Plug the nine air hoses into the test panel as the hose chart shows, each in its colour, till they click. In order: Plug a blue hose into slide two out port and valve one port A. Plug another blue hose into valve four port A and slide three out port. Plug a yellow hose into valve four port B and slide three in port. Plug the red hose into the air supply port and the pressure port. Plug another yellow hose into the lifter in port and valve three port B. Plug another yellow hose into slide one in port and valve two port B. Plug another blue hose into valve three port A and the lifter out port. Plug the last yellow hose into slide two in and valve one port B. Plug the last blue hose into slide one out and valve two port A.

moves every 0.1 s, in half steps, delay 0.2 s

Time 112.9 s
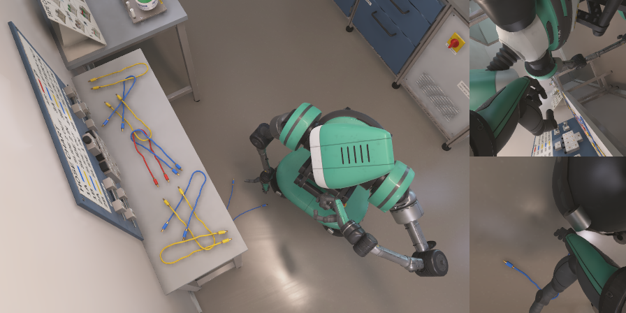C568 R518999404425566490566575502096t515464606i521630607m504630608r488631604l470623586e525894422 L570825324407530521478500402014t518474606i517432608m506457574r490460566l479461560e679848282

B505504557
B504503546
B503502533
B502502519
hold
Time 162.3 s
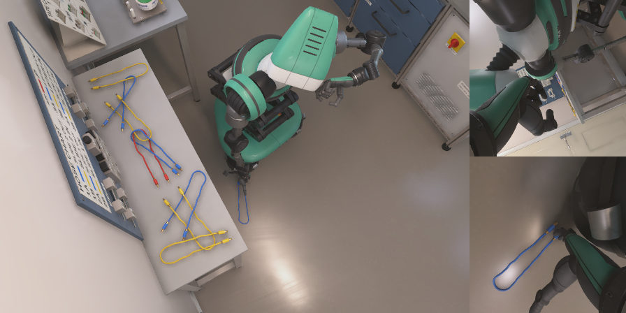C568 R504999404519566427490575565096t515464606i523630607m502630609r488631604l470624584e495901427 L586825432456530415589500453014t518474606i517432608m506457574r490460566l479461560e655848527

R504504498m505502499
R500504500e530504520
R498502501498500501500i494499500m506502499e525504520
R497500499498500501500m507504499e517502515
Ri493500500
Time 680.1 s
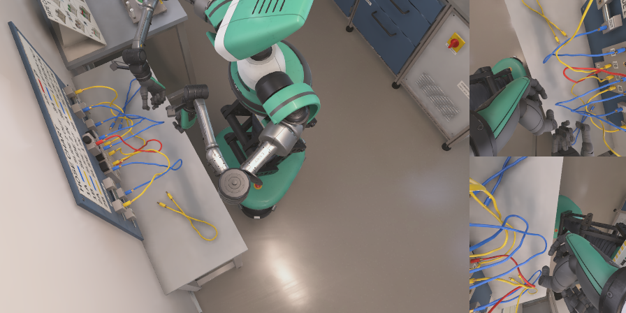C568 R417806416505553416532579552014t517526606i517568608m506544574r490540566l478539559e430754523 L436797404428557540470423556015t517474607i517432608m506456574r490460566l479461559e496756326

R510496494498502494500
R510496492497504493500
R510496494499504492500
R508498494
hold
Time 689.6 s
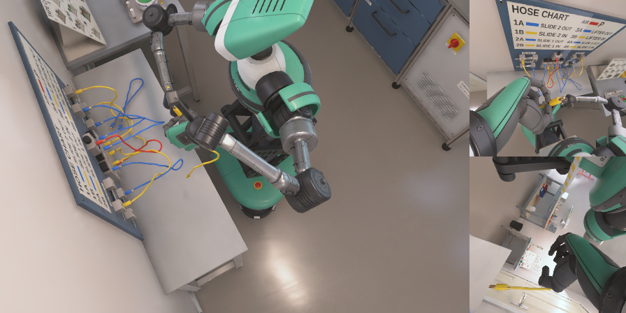C568 R468807376509529405600500510014t517526606i517568608m506544574r490540566l478539559e422776499 L463712360498561579576450540000t517462607i523446608m506454562r489457555l478458550e544728315

hold
hold
hold
hold
hold
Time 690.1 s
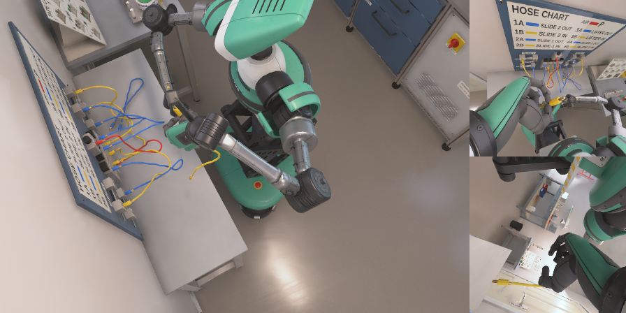C568 R468807376509529405600500510014t517526606i517568608m506544574r490540566l478539559e422776499 L463712360498561579576450540000t517462607i523446608m506454562r489457555l478458550e544728315

hold
hold
hold
hold
hold
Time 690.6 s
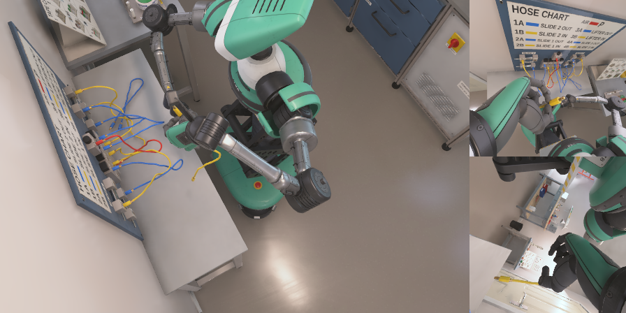C568 R468807376509529405600500510014t517526606i517568608m506544574r490540566l478539559e422776499 L463712360498561579576450540000t517462607i523446608m506454562r489457555l478458550e544728315

hold
hold
hold
hold
hold
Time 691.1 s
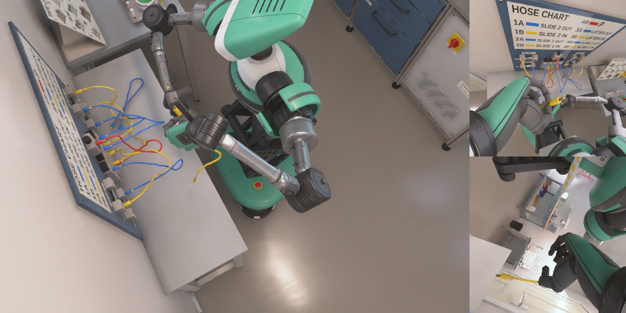C568 R468807376509529405600500510014t517526606i517568608m506544574r490540566l478539559e422776499 L463712360498561579576450540000t517462607i523446608m506454562r489457555l478458550e544728315

hold
hold
hold
hold
hold
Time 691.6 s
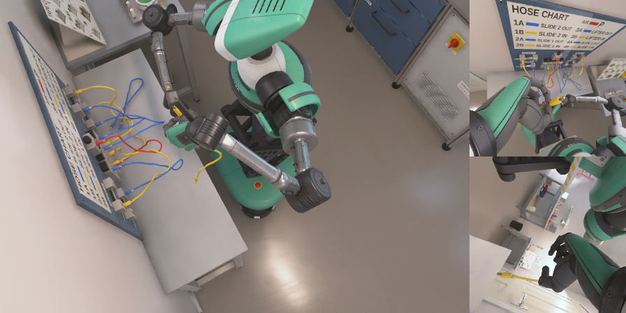C568 R468807376509529405600500510014t517526606i517568608m506544574r490540566l478539559e422776499 L463712360498561579576450540000t517462607i523446608m506454562r489457555l478458550e544728315

hold
hold
hold
hold
hold
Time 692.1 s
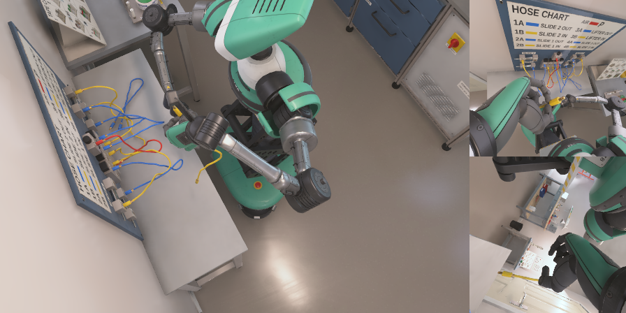C568 R468807376509529405600500510014t517526606i517568608m506544574r490540566l478539559e422776499 L463712360498561579576450540000t517462607i523446608m506454562r489457555l478458550e544728315

hold
hold
hold
hold
hold
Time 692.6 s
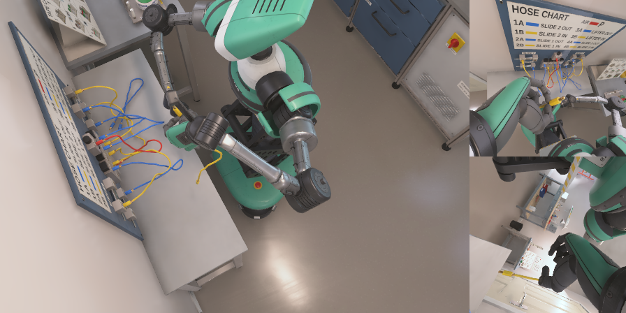C568 R468807376509529405600500510014t517526606i517568608m506544574r490540566l478539559e422776499 L463712360498561579576450540000t517462607i523446608m506454562r489457555l478458550e544728315

hold
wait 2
R498502496
R492520475499500507500
R486540450499500513500
R479558429497498519500
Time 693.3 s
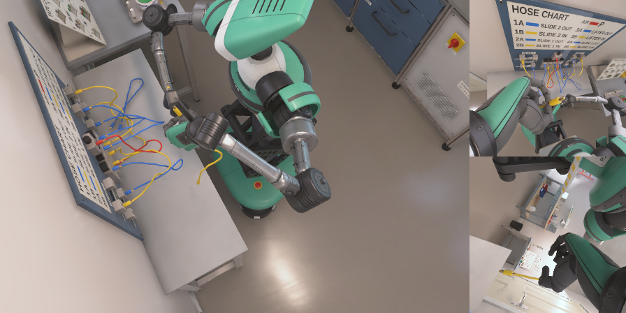C568 R467808375509529405600502510014t517526606i517568608m506544574r490540566l478539559e422777497 L463712360498561579576450540000t517462607i523446608m506454562r489457555l478458550e544728315

R477562419498500520500
R481552423499500518500
R490534435499500513500
R497518445
R502506452
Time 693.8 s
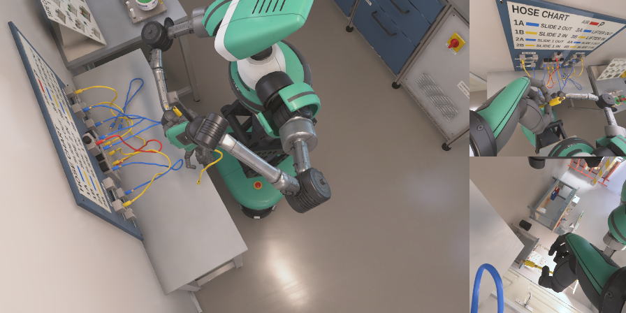C568 R462821358506528404598515511014t517526606i517568608m506544574r490540566l478539559e422782478 L463712360498561579576450540000t517462607i523446608m506454562r489457555l478458550e544728315

R502498469501502502500
hold
R502498499
hold
hold
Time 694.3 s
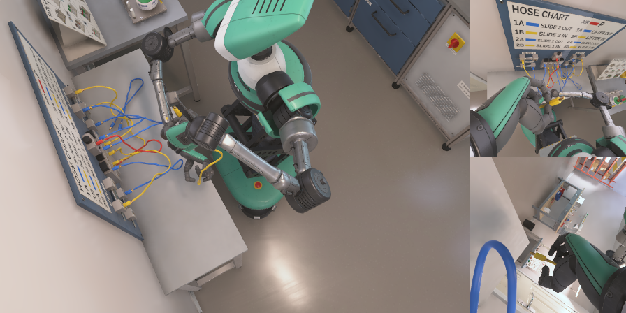C568 R462822350505529404598518510014t517526606i517568608m506544574r490540566l478539559e423782472 L463712360498561579576450540000t517462607i523446608m506454562r489457555l478458550e544728315

hold
hold
hold
R500502500t500503500i500497500
R501502497t500503499i500497499
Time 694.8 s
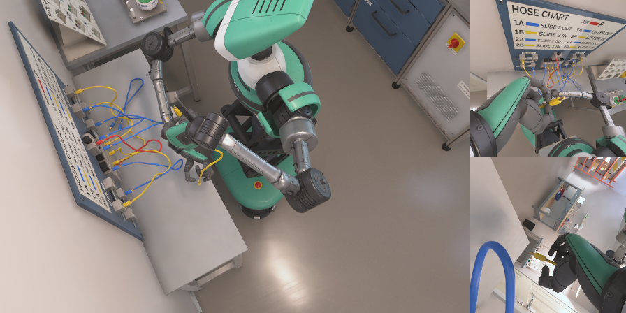C568 R463822350505529404598518510014t517526606i517568608m506544574r490540566l478539559e423782472 L463712360498561579576450540000t517462607i523446608m506454562r489457555l478458550e544728315

Rt501510496i502491496m500500498r500501498l501500498
R502500499498500501500t500503500i500496500m500500501r500501500l501500500
Rt500501501i500496501m500500501r500500501
Rt500499502i500497502m500500501r500500501l500500501
R500498500t500501501i501496501
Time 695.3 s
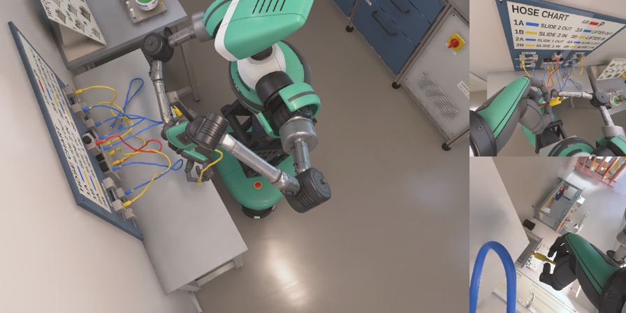C568 R463823349505528404598518510004t518533605i518561607m506543574r490541565l479539559e423782471 L463712360498561579576450540000t517462607i523446608m506454562r489457555l478458550e544728315

Rt500503500i501495500
Rt500504500i501495500
Rt500504500i500495500
Ri500495500
Rt500503498i500495497
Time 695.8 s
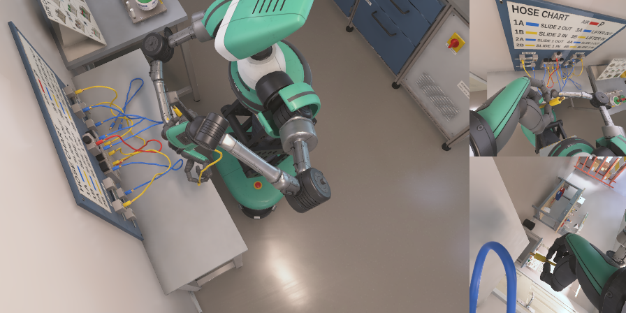C568 R463823349505528404598518510000t518536607i519555608m506543574r490541566l479539559e423782471 L463712360498561579576450540000t517462607i523446608m506454562r489457555l478458550e544728315

Rt502512492i503487491m500500497r500500497l500500498
Rt503521486i505480485
Rt503522485i505479484m500500497r500500497l501500497
Rm500500497r500500497
Rt502519487i504482486m500500497r500500497l501501498
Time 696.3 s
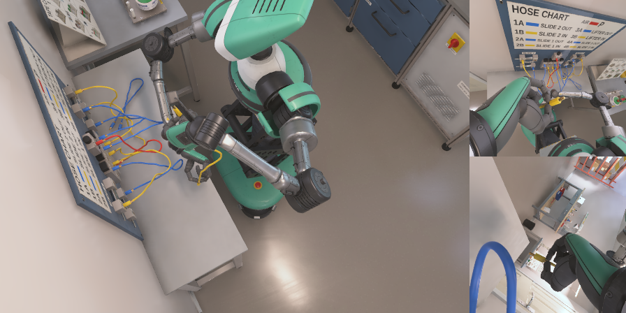C568 R463823349505528404598518510000t518536606i519553608m506543571r490540564l479539558e423782471 L463712360498561579576450540000t517462607i523446608m506454562r489457555l478458550e544728315

Rt501515491i503485490m500500497r500500497l500500498
Rt501512494i503488493m500500497r500500497l500500498
Rm500500497l500500498
Rm500500497r500501497l500501498
hold
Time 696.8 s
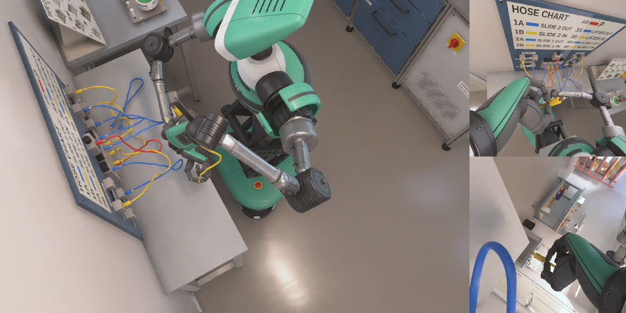C568 R463823349505528404598518510000t518536607i519552609m506543566r491540559l479540554e423782471 L463712360498561579576450540000t517462607i523446608m506454562r489457555l478458550e544728315

Ri503488492m500501498l500501498
Rm500501498r499501499
R501500502502500499500
hold
R502498499m500501500r500501499l500501499
R502498499
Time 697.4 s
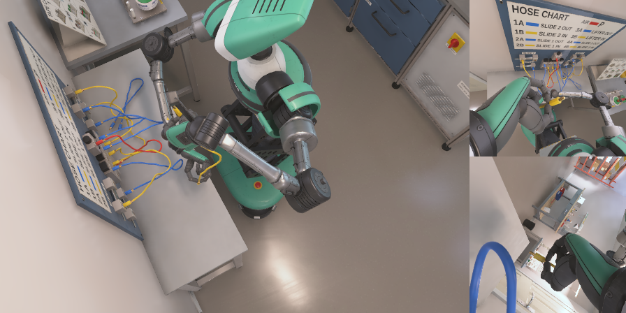C568 R463823349505529404598518510000t518536607i519552609m506544563r490542557l478541551e423782471 L463712360498561579576450540000t517462607i523446608m506454562r489457555l478458550e544728315

hold
hold
hold
R486484519497498514500 L491528495503492497500
R473468539497496529500 L482560488506480493500
R456452557495492545500t501513492i503487491 L473590481508470488500
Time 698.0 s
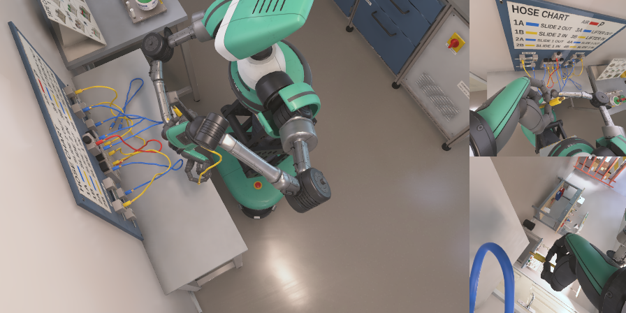C568 R463823349505529404598518510000t518536607i519552609m506545563r490543556l478542551e422781472 L463712360498561579576450541000t517462607i523446608m506454562r489457555l478458550e545729315

R452444567496490554500t501516491i503486490 L469604478508464488500t502487492i498512492r500500501
R446438574496488558500t502518489i504484488 L466616475509462485500i498512493
R444440575496488558500t502520487i504482486 L464618476509460485500i499512492
R439450568494488559500t503522485i505480484e506412567 L464618476511460485500t503484490i501515490
R436462561495488561500t503523484i505478482e512426560 L465618478509460485500t504482488i503517488
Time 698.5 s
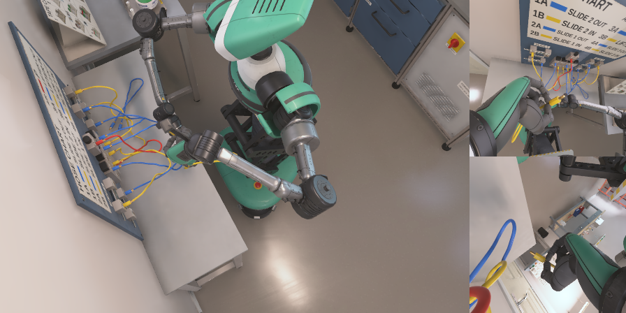C568 R450808367500525403578561516000t518537607i519552609m506545563r490543556l478542551e417757488 L454740354480555581554438556000t516461607i520445608m506454562r490457556l478458550e551739312

R427480549495488561500 L464618476509460485500t505480487i504519487e510518498
R421498539497490560500 L464618476509460485500t505478485i504520485
R414512533497490560500 L464616476510460487500t506477484i505521484
R412518528496490558500 L464620476511460485500i505521483
R413520525495490556500 L462618477509460485500
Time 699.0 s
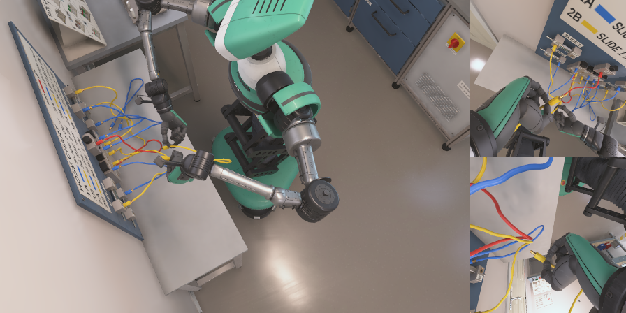C568 R434804378499520402540590518000t518537607i519552609m506545563r490543556l478542551e420745500 L445767349462552576528428564000t515461607i519445609m506454562r490457556l478458550e552745311

R420520522496492554500 L462618477509460485500
R436516518496494543500 L462618477509460485500
R453512513498494531500t503522485i505480484r500501500 L463618474509460485500e455510497
R473506509499498518500t502518488i504483487m500500499r500501499 L464614476509460485500
Rt501514492i503487491m500500498l500500499 L464606476509462485500
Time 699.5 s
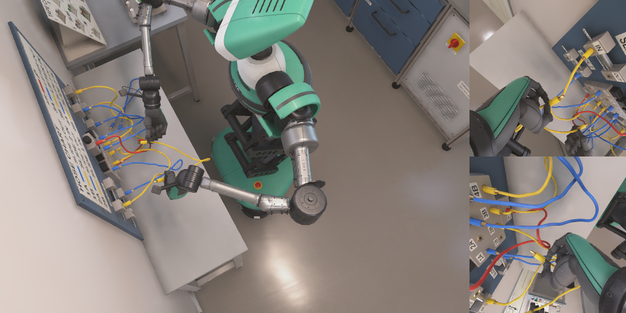C568 R414808384500515401495599515000t518537607i519552609m506545563r490543556l478542551e422746505 L434800342443552564494420560000t515461607i519445609m506454562r490457556l478458550e543749310

Rt501512493i503488492m500500499 L462592477508468488500
L460572476505474491500
Rm500500501l500500501 L452546472502482495500
L444526469500490496500
L442510470
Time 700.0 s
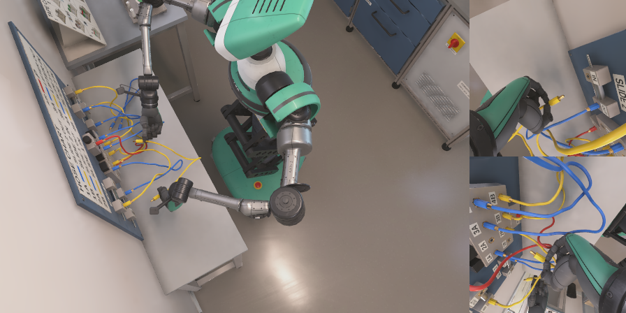C568 R413809385499515401492598515000t518537607i519552609m506545562r490543555l478542550e422746505 L425820336434554552473418551000t515461607i519445609m506454562r490457556l478458550e530753311

L453504474500498500500e459496510
L472498485e473496507
hold
L500498500t505481487i504519487r500500499
Lt504485491i503515490m500500499r500499498
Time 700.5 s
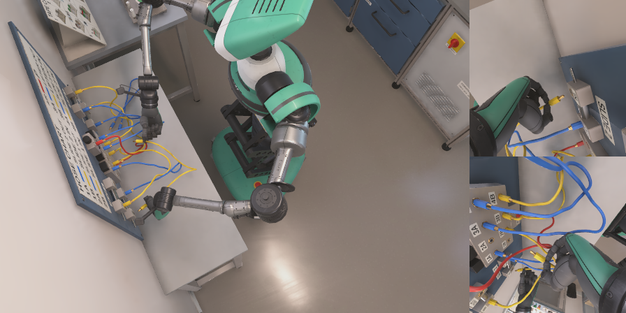C568 R413809384499515401492598515000t518537607i519552609m506545562r490543555l478542551e422746505 L414823330433554550471418550000t515461607i519445609m506454562r490457556l478458550e521753313

R500500500 Lt503489494i502511493r500499499
L497500499501498497500
L492498497503494497500
L489498494502492495500
L490498496502492495500
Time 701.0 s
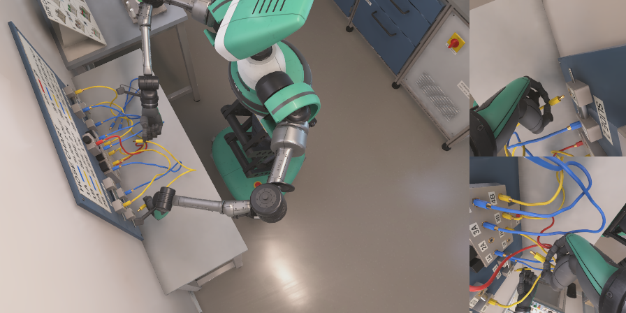C568 R413809384499515401492598515000t518537607i519552609m506545562r490543555l478542551e422746505 L414823330433555550470418549000t516461607i520445609m506454561r490456555l478458550e520753313

L491500495
L490500496m500500501r500501500
L489500494
L489498494
L495496493
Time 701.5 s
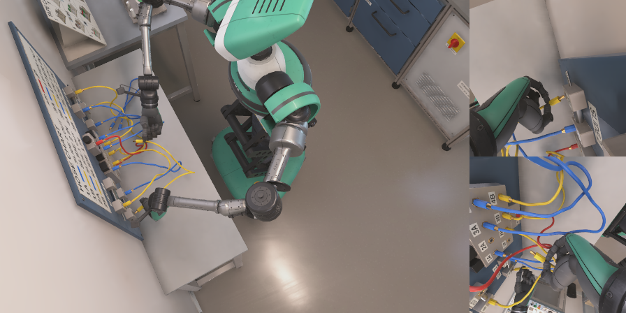C568 R413809384499515401492598515000t518537607i519552609m506545562r490543555l478542551e422746505 L411823329432556548466418547000t516461607i520445609m506454562r490457555l478458550e517754314

L501492491t503487493i501513492
L504490488t504485491i502515490
L503490486t504483489i502517488
L502490484t505481487i504519486
L501488482500498500500t506479485i505521484
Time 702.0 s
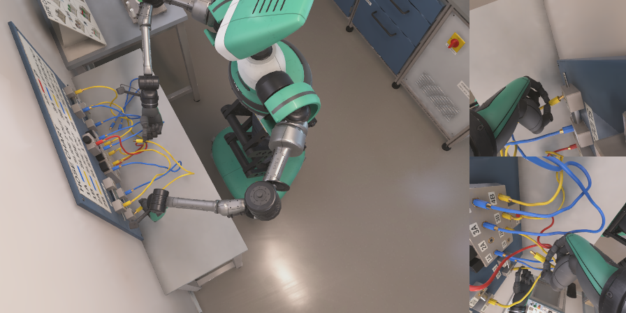C568 R413808385499515401492598515000t518537607i519552609m506545562r490543555l478542551e422746505 L412822328433556548466419547000t515461607i519445609m506454562r490457555l478458550e517754314

L501486480t506477483i505522482
L501488480
L497490482
hold
L491496489
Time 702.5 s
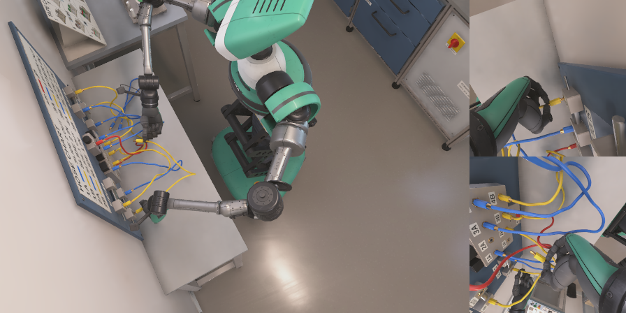C568 R413808385499515401492598515000t518537607i519552609m506545562r490543555l478542551e422746505 L413820325433556548465419546000t514461607i519445609m506454562r490457555l478458550e519753314

L485496489
L479496485
L473494481
L472492479
hold
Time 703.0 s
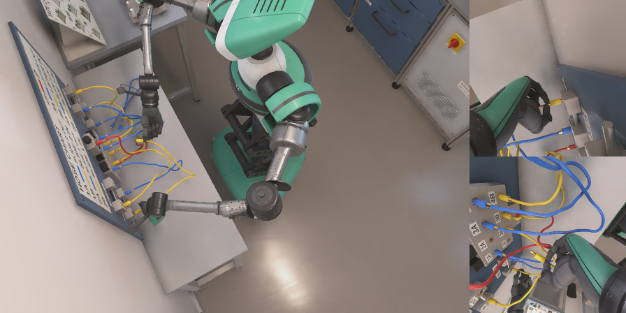C568 R414808385499515401491598515000t518537607i519552609m506545562r490543555l478542551e422746505 L412820325433557548464419546000t514461607i518445609m506454562r490457555l478458550e517753314

L479492485
hold
hold
hold
L487494490
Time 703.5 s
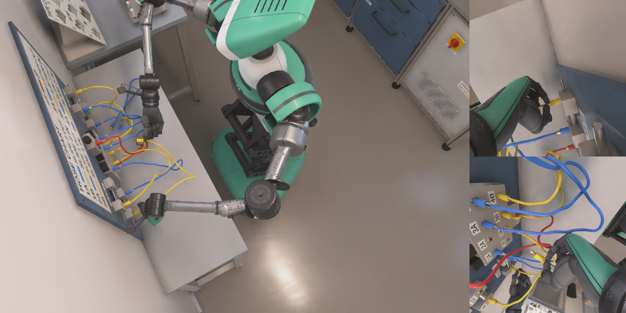C568 R414808385499515401491598515000t518537607i519552609m506545562r490543555l478542551e422746505 L411820324433557548464419546000t514460607i518444609m506454562r490457555l478458550e516753315

L495494493
L504494498
L512494504
hold
hold
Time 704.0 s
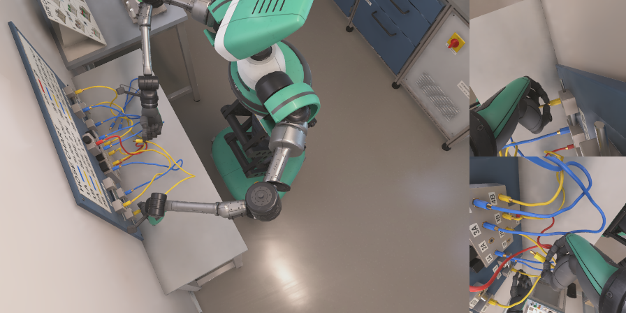C568 R412809384499515401492598515000t518537607i519552609m506545562r490543555l478542551e422746505 L411819324432556548465419546000t514461607i518445610m506454562r490457555l478458550e518753314

L508496503
hold
hold
hold
hold
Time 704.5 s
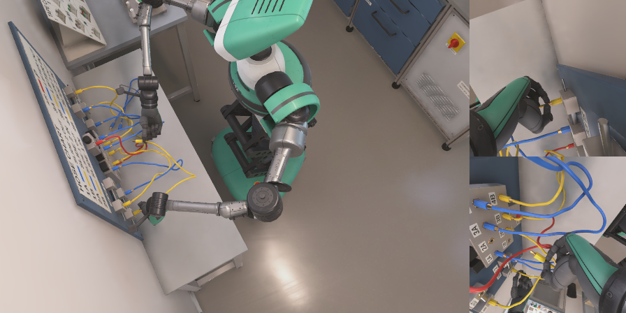C568 R412809384499515401492598515000t518537607i519552609m506545562r490543555l478542551e422746505 L412819325432556548465418546000t516460607i519445610m506454562r490457555l478458550e519753313

hold
R520480485504494505500 L504500500t505479485i505521483m500501501r500500501l500500501
R535464468508488510500e493468468 L502500499t503490493i502510491m500501505r500501502l501501503
R530478447506490510500t501513492i503487491r500500501l501500500e488470440 L504500498t502504499i500496497m500500507r500502506l501501505
R509510438505494507500t501512493i503488492e484490431 L506500500t502510500i499491498m500501506r500502509l501502507
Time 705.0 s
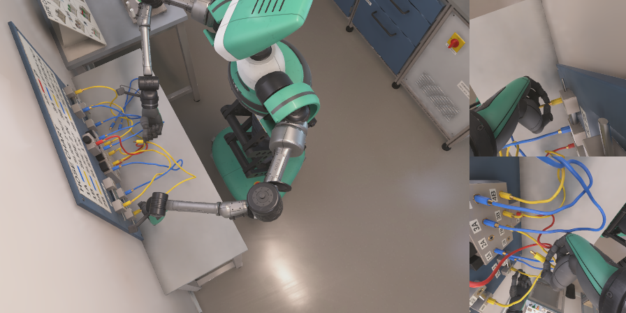C568 R416805382502518402488598517000t518537607i519552609m506545562r490543555l478542551e421744502 L412819325432556548465419546000t515460607i518445610m506455564r490457556l478458551e519753314

R485536443 L507500501t502512500i499490499m500501507l501502506
R468546459t501515491i503486490 L510498502t500508501i499493501m500502504
R460550471t502517489i504484488 L521484493i500498500m500501503r500500502
R461548475t502519488i504482486 L541468483t500499500m500500502l500500501
R466544475t502518488i504483487 L571456488i500501500
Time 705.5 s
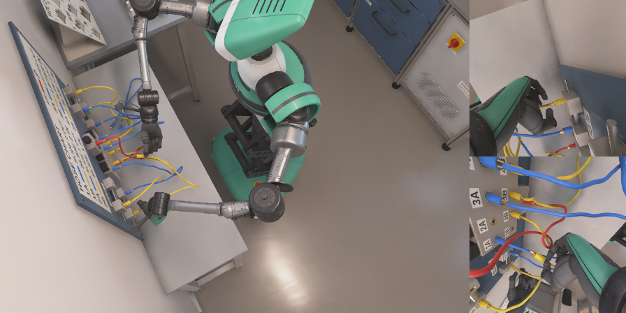C568 R412813369504520402485597519000t518537607i519552609m506545562r490543556l478542551e418746488 L414818324432556547465419546010t517471607i518435608m506457573r490460565l479461559e521752313

R470540474t501514491i503486490r499500499 L594456498t500502500i500498500m500499501
R471534473t502517489i504484488 L614464488499498503500
R470528474t502519488i504482486 L618476466497498508500
R470520475t502518489i504483487 L612494441494498511500
R472512475t502519488e501512471 L596506428493498514500
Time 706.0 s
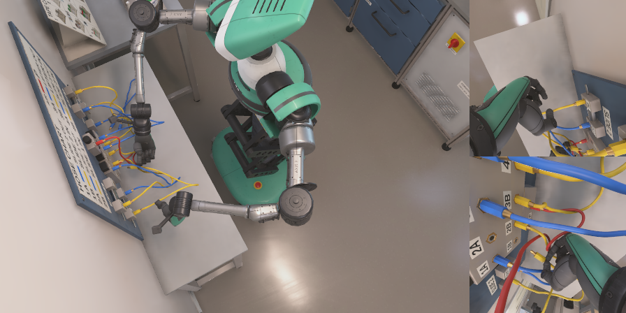C568 R405823363504520402485597519000t518537607i519552609m506545562r489543555l478542551e417752479 L438809320430555545467418547013t518473607i518433608m506456574r490460566l479461560e547752310

R481506484t503521486i505481484e501506480 L573512435494498511500
Rt503523484i505479482e500500489 L552510453495498509500
Rt503523483i505478481 L526506474
R496498500 L509502490
hold
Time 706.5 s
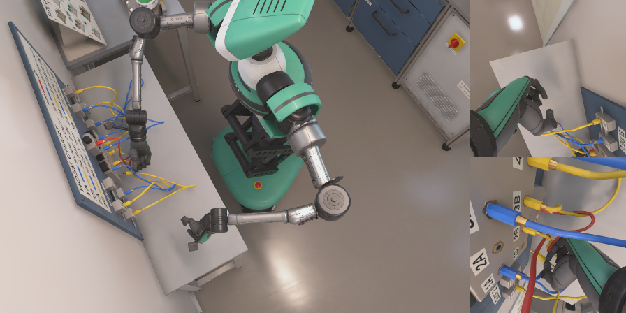C568 R401825359504520402485597519000t518537607i519552609m506545562r489543555l478542551e417753475 L455810306424551542473418551013t518473607i518433608m506456574r490460566l479461560e567756314

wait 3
L498500501
hold
hold
L497500499
hold
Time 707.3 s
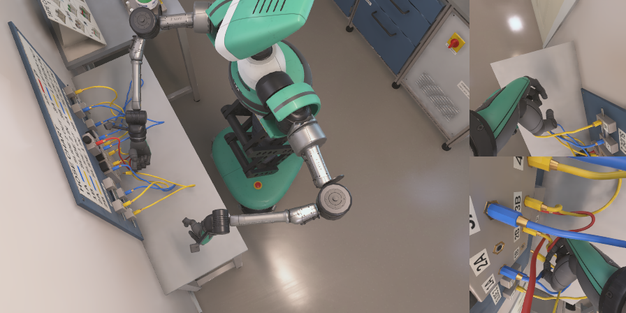C568 R401825359504520402485597519000t518537607i519552609m506545562r489543555l478542551e417753475 L455811306425551541473418551013t518473607i518433608m506456574r490460566l479461560e567756314

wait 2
R491498499
R486496497
R481496495
R479494496
hold
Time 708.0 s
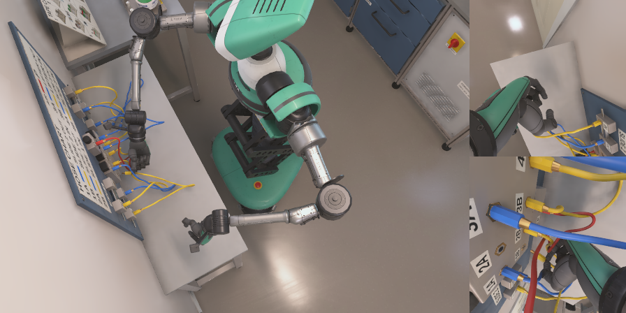C568 R400825359504520402485597519000t518537607i519552609m506545562r489543555l478542551e417754475 L454811306425551541473418551013t518473607i518433608m506456574r490460566l479461560e567756314

hold
hold
hold
L498500501
hold
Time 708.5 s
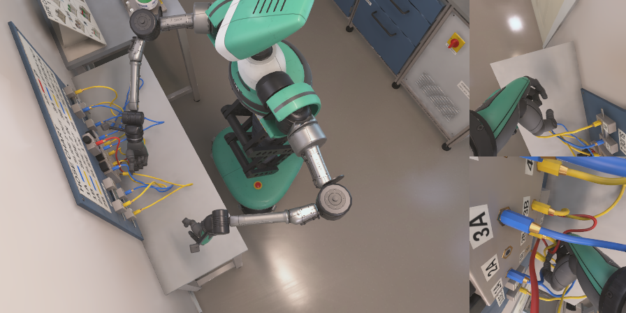C568 R398825358504520402485597519000t518537607i519552609m506545562r489543555l478542551e417755474 L454810306425551541473418551013t518473607i518433608m506456574r490460566l479461560e567756314

hold
R487496501
R483496501
R480496499
R482494499
R484494498
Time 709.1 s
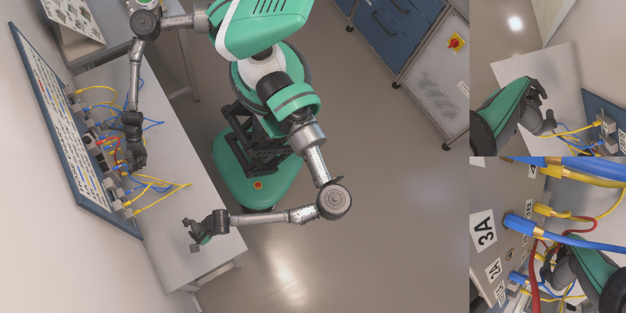C568 R397825358504520402485597519000t518537607i519552609m506545562r489543555l478542551e417756474 L455810306425551541473418551013t518473607i518433608m506456574r490460566l479461560e567756314

hold
hold
hold
R487494501
R486494502
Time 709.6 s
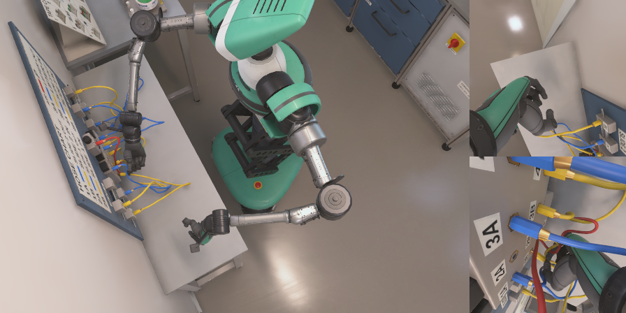C568 R396825358503520402485597519000t518537607i519552609m506545562r489543555l478542551e417756474 L455810306425551541473418551013t518473607i518433608m506456574r490460566l479461560e567756314

R483494505
R480492510
R476492514
R473490518
R471490519
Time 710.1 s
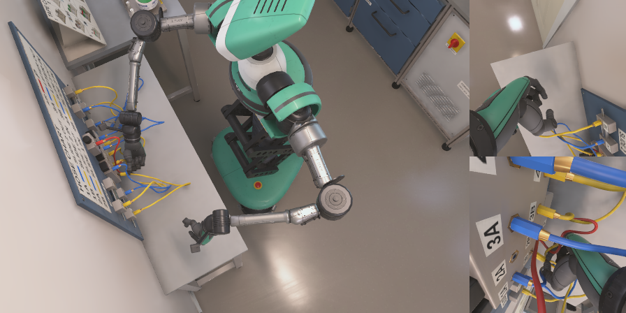C568 R396825359504520402485597519000t517538607i519552609m506545562r489543555l478542551e417756475 L455810306424551541473418551013t518473607i518433608m506456574r490460566l479461560e567756314

R470488517
R469488513
R470488510
R472488510
hold
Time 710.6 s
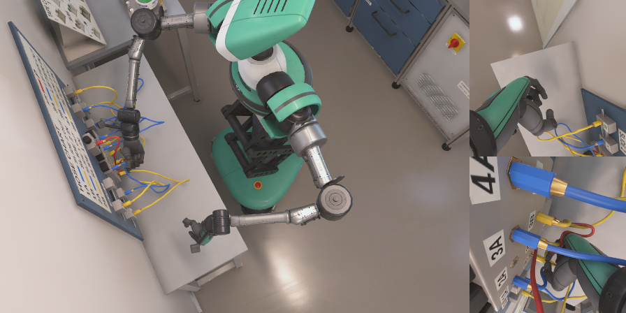C568 R395825361504520402485597520000t516538607i519553610m506545562r489543555l478542551e417757477 L455810306424551542473418551013t518473607i518433608m506456574r490460566l479461560e567756314

hold
hold
hold
R474484506
R473480509
R472478510
